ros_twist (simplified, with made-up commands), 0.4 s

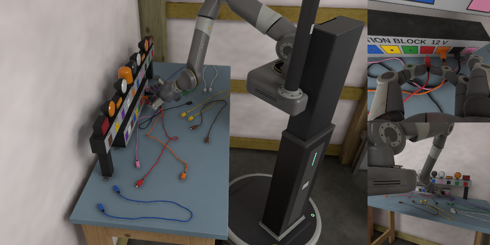R 538 406 900, 66 40 -64, 60 -79 12, 6, tips 0 -17 159, 30 94 176, 0 12 161, -30 93 176. Base. Camera -620 1118 1778, 63 -50 -60, -62 -78 0

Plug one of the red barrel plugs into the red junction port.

twist: {linear: {x: 0.008, y: 0.004, z: -0.002}, angular: {x: -0.01, y: -0.02, z: 0.00}}
gripper: {position: 0.000}
thumb: {thumb_x: 0.000, thumb_y: 0.004, thumb_z: -0.001}
index: {index_x: 0.000, index_y: 0.000, index_z: 0.000}
middle: {middle_x: 0.000, middle_y: -0.006, middle_z: -0.005}
ring: {ring_x: 0.000, ring_y: 0.003, ring_z: 0.000}
cmd_vel: {linear: {x: 0.000, y: 0.000}, angular: {z: 0.000}}
